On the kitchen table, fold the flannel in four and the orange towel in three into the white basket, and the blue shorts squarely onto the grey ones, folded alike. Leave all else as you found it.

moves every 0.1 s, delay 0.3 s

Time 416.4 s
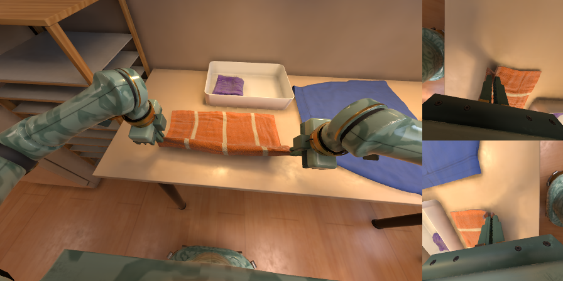C555 R562598306504594534491534406003e626551258 L460598320502598520510479597006e393568287 E505555

R499509485 L499508487496500501495
R499506489498500500500 L499505490497500501500
R499503494498500500500 L499502494498500500500
hold
hold
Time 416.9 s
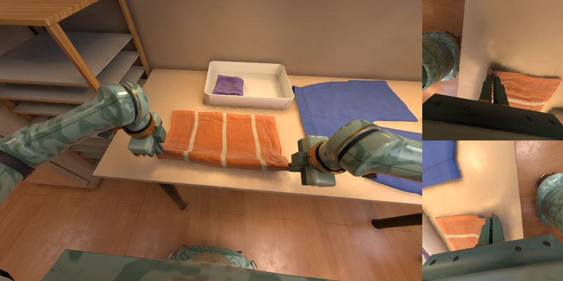C555 R562604296503596528490528404003e627553255 L459603311501599511510489599006e392569285 E505555

hold
hold
hold
hold
hold
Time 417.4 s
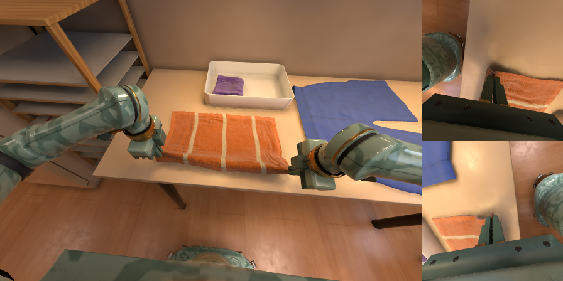C555 R561605295503597526490526404003e627554255 L459604310501600509510491599004e391569285 E505555

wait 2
R500502499498500500500 L500503500498500500500
R500505498496500500500 L500507500496500501500
R500507498496500501500 L500508500495500501500
R500506497496500501500 L500508500496500500500
R501506497496500500500 L500508499496500500500
R500506498496500500500 L500507499496500500500
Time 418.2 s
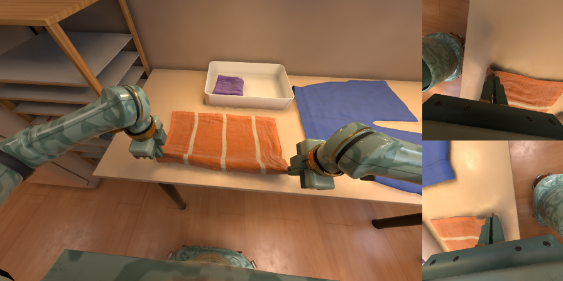C555 R561606295503597523490524403003e627554256 L459606310501600507510493599004e392570285 E505555

L500505500
R500500499
hold
L500499499
R500500499500500500512 L500499499500500501511
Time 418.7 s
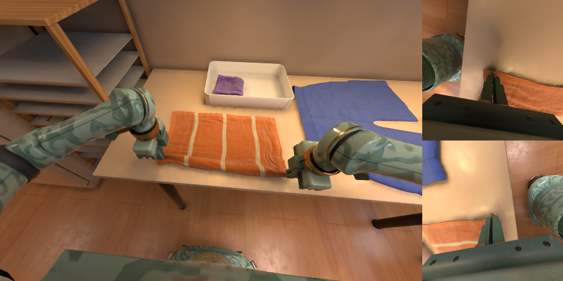C555 R561609294502598517490517402003e627555256 L459610310500600500510500600004e393572285 E505555

R500500498499500500500
R500499497498500500535 L500499498500500500530
R500498496497500500500 L499499497
R500497495496500501517 L499497496500500500517
R501494496495499501500 L499493496
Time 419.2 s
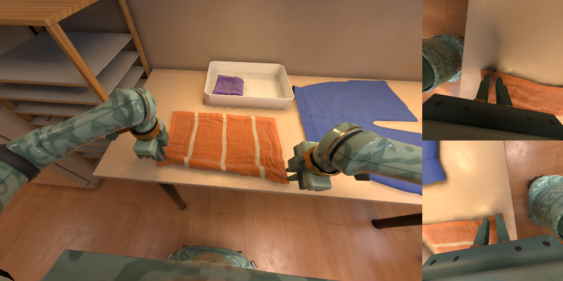C555 R561609293502599517490517402015e627555256 L459609310499600500510500600015e393572285 E505555

R503489498494500500500 L497489496
R505483498495503500500 L493482498500498500500
R508479499496506501500 L490476499500494500497e491482502
R511478500497510501500 L489475501500490500500
R513480502498513501496 L488479502499486500500
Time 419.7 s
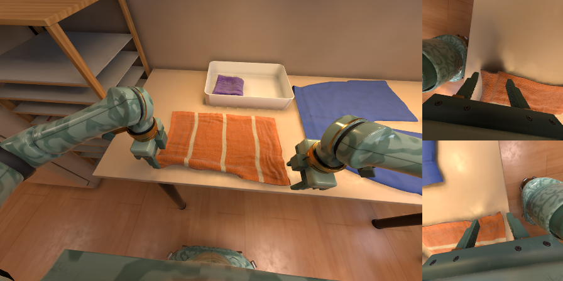C555 R562607292501600509490509401060e627553257 L458607309500600500510500600061e392569285 E505555

R515482504498515500500 L486481504499485500500
R516483506498516500494 L485482506500484500497
R517484508499516500500 L484483508500484500500
R519485509499516500500 L483484509500485500500
R522486511499516500500 L481485511500485500500
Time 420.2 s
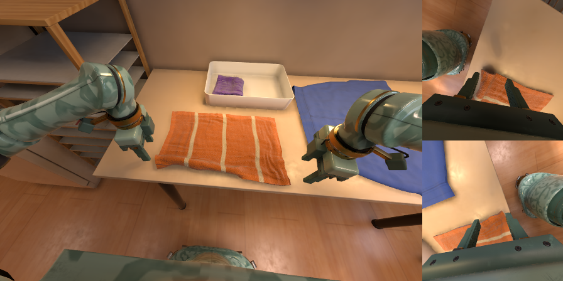C555 R568596292500600504471504404056e630545254 L452596310500600500490500599058e386559285 E505555

R523487513499515501497 L480487513500484500496
R524489515499515501500 L479490515500484500500
R525491515499515500500 L479492515500485501500
R522493513499513500500 L482494513500488501500
R516496510500509500500 L486496510500491500500
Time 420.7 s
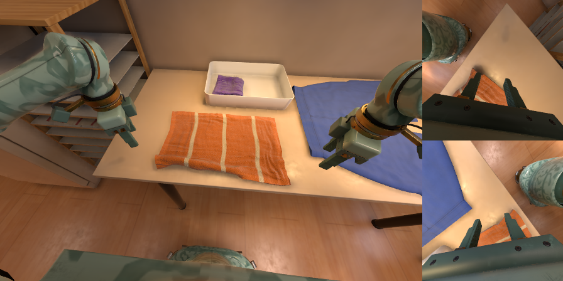C555 R579588298500600501444501417051e632540249 L443588315500600500461500592051e380551282 E505555

R509498505500505500500 L492498506
hold
hold
hold
hold
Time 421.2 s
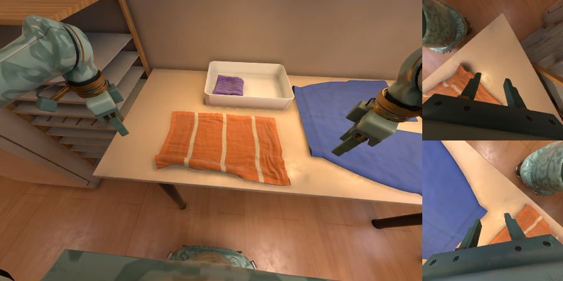C555 R589585304499600500428500430051e633538247 L434585322500600499444501583051e377548280 E505555

hold
hold
R499499500
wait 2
R500500499
R499500500500500500503 L501500500500499500503
R495500504501502500500 L505501503500497500500e505505505
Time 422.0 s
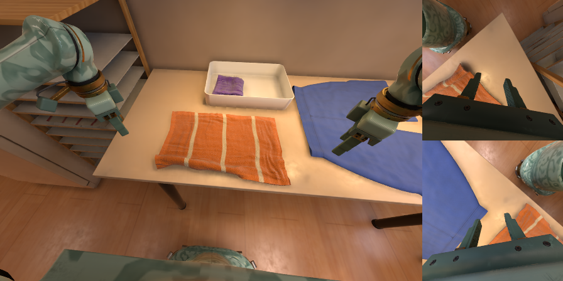C555 R588585304500600500428500430051e633538247 L434585322500600500444500583051e378548280 E505555

R489501510501505500508 L511501507501494500507
R482503517502509500500 L518503512502491499500
R477504521503511500507 L523505515503489499507
R475505523503512501500 L524506516503488499500
R475506523503512501507 L525506516503488499507
R475507522503512501500 L525508516503488499500
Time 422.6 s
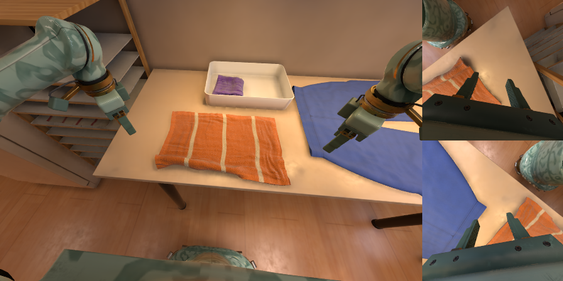C555 R584586308500600501424501436060e631539253 L439586325500600501437500578061e381550284 E505555

R475508522503512501507 L524509516503487499507
R476509521503512501500 L523509515503487499500
R476509521503512501507e482509522 L523509515503488499507
R476509521503512501500 L522509515503488499500
R476510521503512501505 L522510515503488499505
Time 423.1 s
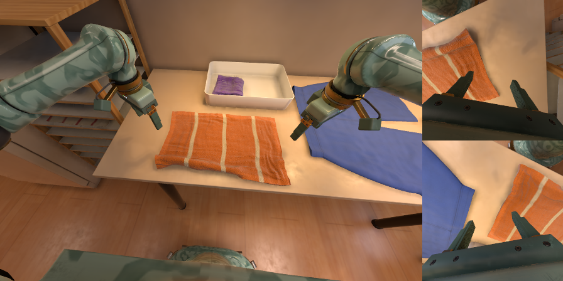C555 R571590321500600507411503454081e622541267 L452590334501600506421497562082e391552293 E505555

R476511520504512501500 L522510515503488498500e521511508
R477512519504512501505 L521512515503489498505
R477513519503511501500 L521513515503489498500
R477515520503510502505 L521515515503489498505
R477516519503510502500 L520516515503490498500
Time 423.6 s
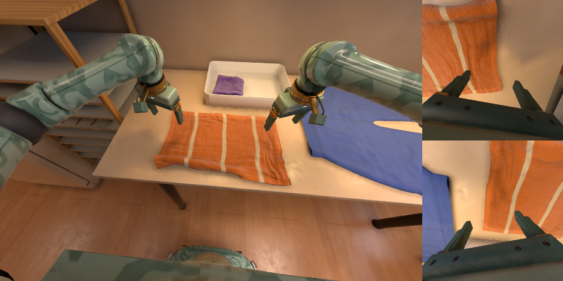C555 R558595332501599512403504476093e612544278 L465595342501599511409496542094e403556299 E505555

R477517518503511502504 L520516514503490498504
R477517518504511502500 L520517514503489498500
R479518517504510502503 L519517514503490498500
R483516514503508501500 L515515511503492498500
R488511510502506501500 L510511507502494499500
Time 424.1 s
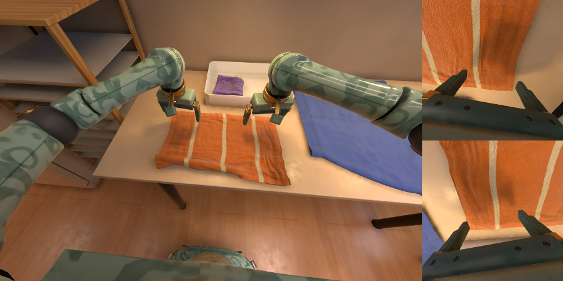C555 R546604343502599516400502496107e599549287 L476604350502599516403498523108e414562302 E505555

R494505504 L505505503
R498501501 L502501501501499499500
hold
L499499499
hold
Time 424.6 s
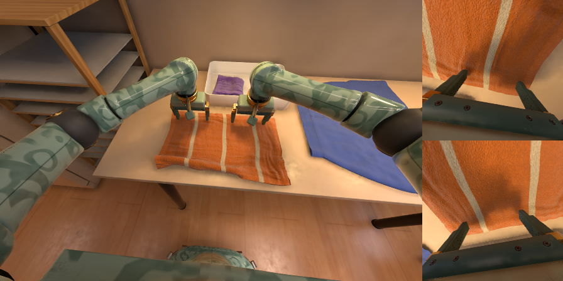C555 R538611350503598520400501510110e591553291 L483610355501598520400499509108e423565303 E505555

hold
hold
R500500499
L500501500
R500501499
L500501499
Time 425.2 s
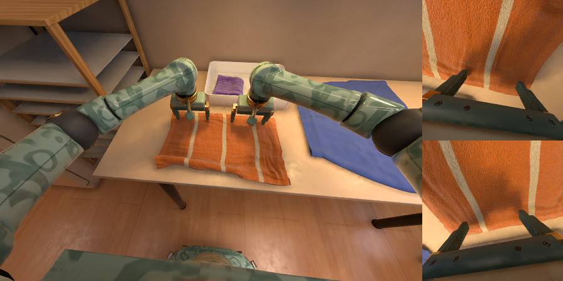C555 R538611350502598521400500509110e590554291 L483610355502598521400500509108e422566303 E505555

R500501500 L500501499
hold
R500501499 L500501499
L500501499
hold
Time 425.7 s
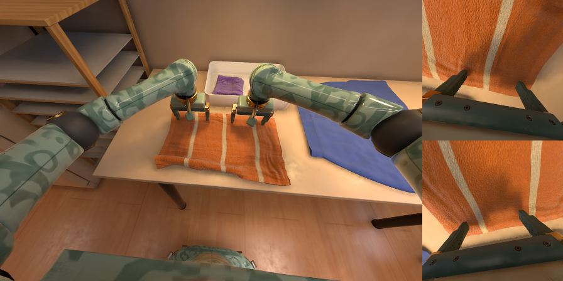C555 R538612350502598521400500509110e590554291 L483611356502598521400500509108e422566303 E505555

R500500500
hold
hold
hold
R500499501 L500500501
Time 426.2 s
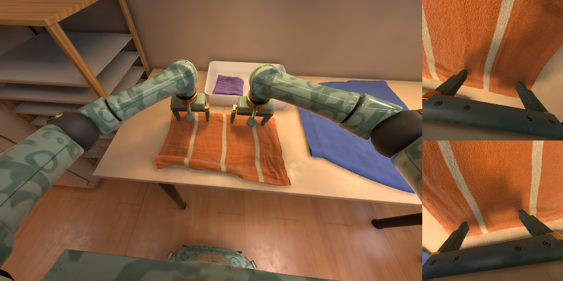C555 R538613350502598521400500509110e590554291 L483612355502598521400500509108e422566303 E505555

R500500503 L500500504
R500500505 L501501505
R501501506 L501501506
R501501506 L501501506
R501501506 L500500506
R500501506 L500500505
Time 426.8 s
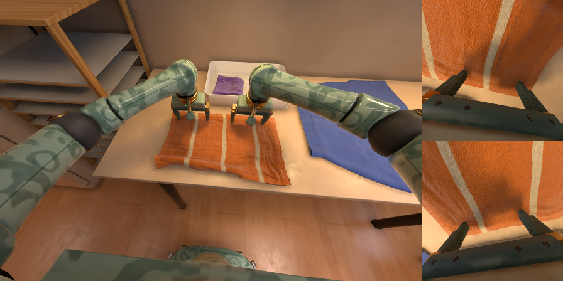C555 R538613352502598520400500509110e589554291 L483612357502598520400500509108e423566303 E505555

R500501505 L500501506
R500500505 L501501506
R501500506 L501501506
R501501507 L500501506
R500501506 L500501506
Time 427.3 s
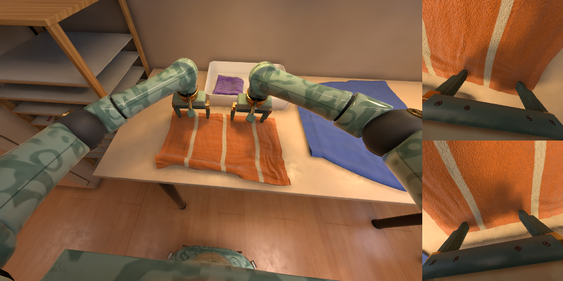C555 R538614355502598520400500509110e587555292 L484613361502598520400500509108e426566304 E505555

R500501504 L500501505
R500500502
hold
hold
hold
